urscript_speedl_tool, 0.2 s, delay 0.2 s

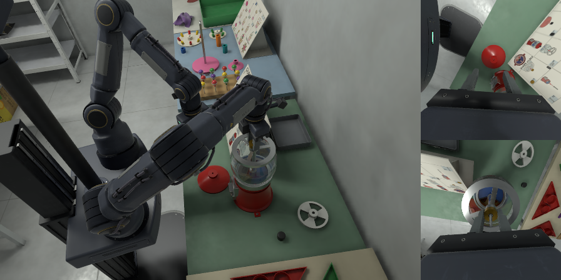R 69 714 595, 0 100 0, 37 0 -93, 29. L -126 768 696, 0 100 0, 81 0 58, 56. Base. Camera 1050, -8 75 65, 99 10 0

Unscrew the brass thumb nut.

speedl(in_tool([-0.003, -0.002, 0.013, 0.00, 0.00, -0.04]), a=5) # right
rq_move(255) # right
speedl(in_tool([0.000, 0.000, 0.000, 0.00, 0.00, 0.00]), a=5) # left
rq_move(126) # left
set_base([0.000, 0.000, 0.00])
